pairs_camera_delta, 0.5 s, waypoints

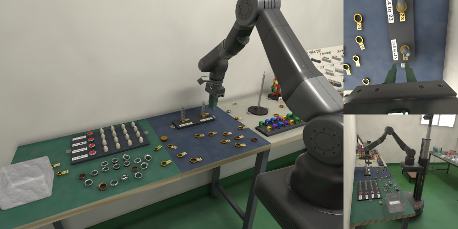R 215 -41 1103, -5 90 44, -38 -42 82, 24. Base. Camera 1358, -3 -88 -47

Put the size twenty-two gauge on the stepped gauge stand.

position x=+96 y=+21 z=-60 rotation rx=-0.1 ry=+5.3 rz=+2.6 | base forward=+0 left=+1 turn_left=+0.0
